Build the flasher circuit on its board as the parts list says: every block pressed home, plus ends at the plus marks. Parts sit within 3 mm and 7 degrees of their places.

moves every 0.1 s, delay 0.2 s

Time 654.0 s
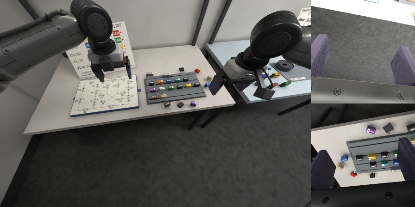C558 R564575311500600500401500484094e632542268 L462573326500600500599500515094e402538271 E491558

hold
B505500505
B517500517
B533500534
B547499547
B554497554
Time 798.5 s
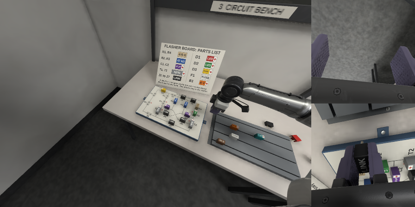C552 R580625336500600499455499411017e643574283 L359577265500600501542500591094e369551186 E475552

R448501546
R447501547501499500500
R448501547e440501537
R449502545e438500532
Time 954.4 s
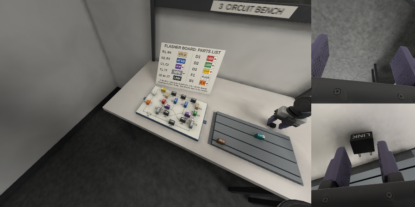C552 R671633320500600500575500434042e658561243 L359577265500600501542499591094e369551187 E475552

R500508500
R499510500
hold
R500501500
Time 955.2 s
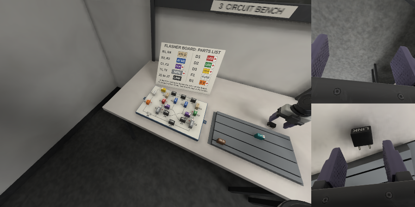C552 R671633320500600500575500434055e658561243 L359577265500600501542500591094e369551187 E475552

R501515501
R500521500
R500521500
R500517500500501499500
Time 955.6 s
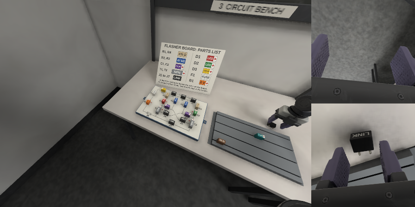C552 R671639320500600500575500434047e658562245 L359577265500600501542500591094e369551187 E475552

R501510500
R500505500500500500460
R500501500500500500460
R500500500500500500460
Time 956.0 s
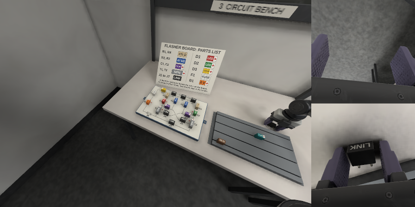C552 R672644320501600500575499433047e658563247 L359577265500600501542500591094e369551187 E475552

R500500500500500500460
R500500500500500500464
hold
hold
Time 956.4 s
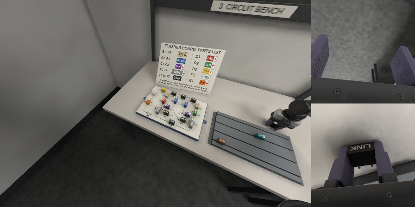C552 R672644320501600500575499433032e658563247 L359577265500600501542500591094e369551187 E475552

R500496499
R499491499
R499481499
R500471499
R500470500
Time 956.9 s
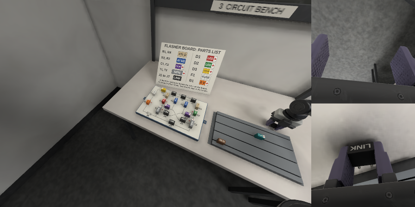C552 R671641320501600500575499433032e658562245 L359577265500600501542500591094e369551186 E475552

R500480501500499501500
R500500501
R500521500
R499529500
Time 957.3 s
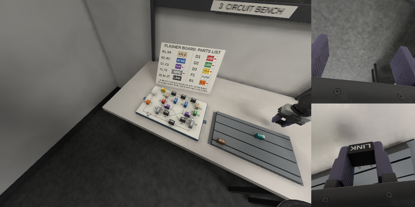C552 R671631320500600500575500434032e658560243 L359577265500600501542499591094e369551187 E475552

R500523500
R500512500
R501504500
hold
